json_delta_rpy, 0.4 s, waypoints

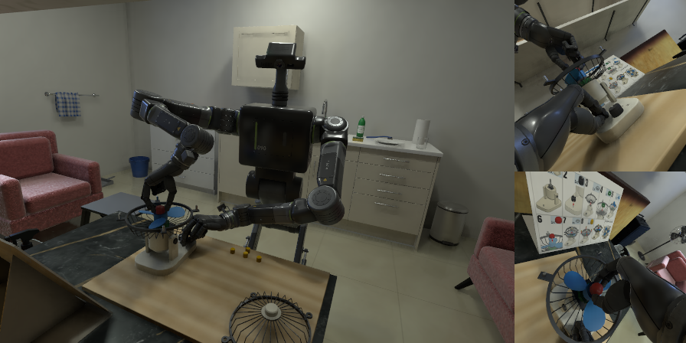R 488 -218 941, 1 1 -100, 45 -89 0, 18, tips 14 30 124, 23 64 125, 6 62 124, -10 43 56, -22 42 51. L 415 -185 795, 60 -44 -67, -54 39 -75, 0, tips 15 -48 121, 24 -49 125, 7 -50 125, -10 -43 56, -22 -42 51. Base. Camera 1086 239 1267, -92 -27 -28, -30 95 6

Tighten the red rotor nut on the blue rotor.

{"right": {"position": {"x": 1.7, "y": -0.2, "z": 0.7}, "rotation": {"roll": -0.6, "pitch": 0.5, "yaw": -31.3}, "grip": 0.03, "thumb": {"thumb_x": 8.0, "thumb_y": 27.2, "thumb_z": -10.2}, "index": {"index_x": -2.0, "index_y": -13.4, "index_z": -4.7}, "middle": {"middle_x": -0.8, "middle_y": -10.5, "middle_z": -3.9}, "ring": {"ring_x": -0.2, "ring_y": -0.6, "ring_z": -0.5}, "little": {"little_x": 0.6, "little_y": -0.7, "little_z": 0.3}}, "left": {"position": {"x": -0.2, "y": -0.1, "z": -0.9}, "rotation": {"roll": 0.0, "pitch": 0.1, "yaw": -0.1}, "thumb": {"thumb_x": 1.8, "thumb_y": -6.4, "thumb_z": -2.5}, "index": {"index_x": -2.0, "index_y": 5.7, "index_z": -2.9}, "middle": {"middle_x": -0.9, "middle_y": 6.8, "middle_z": -3.9}, "ring": {"ring_x": -0.1, "ring_y": -0.1, "ring_z": -0.2}, "little": {"little_x": 0.4, "little_y": 0.0, "little_z": 0.6}}, "base": {"forward": 0.0, "left": -0.2, "turn_left": 0.0}}
